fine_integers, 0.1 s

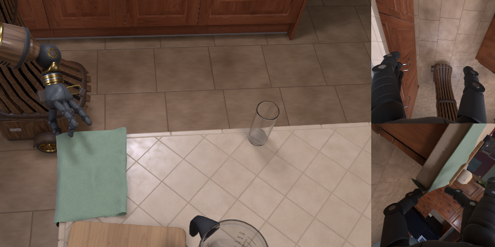R 232 -667 904, 17 -85 -49, 63 -29 72, 47, tips 0 -33 145, 23 102 129, 0 32 146, -23 103 129. L 699 237 1110, 0 0 -100, 0 -100 0, 126, tips 0 76 145, 23 -74 147, 0 -74 147, -23 -74 147. Camera 449 -1381 2036, 11 54 -84, 99 -10 6
23190,-66715,90379,19353,8050,-2433,4666,0,-3265,14466,2303,10225,12933,0,3172,14617,-2303,10312,12856,69902,23684,111022,-31414,0,23,12610,0,7575,14485,2303,-7409,14652,0,-7409,14652,-2303,-7409,14652

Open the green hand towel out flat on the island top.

23027,-66705,91049,19348,8038,-2443,4661,0,-3283,14469,2303,10272,12881,0,3196,14617,-2303,10344,12905,69629,23857,111063,-31415,-33,11,12610,0,7576,14485,2303,-7410,14652,0,-7410,14652,-2303,-7410,14652
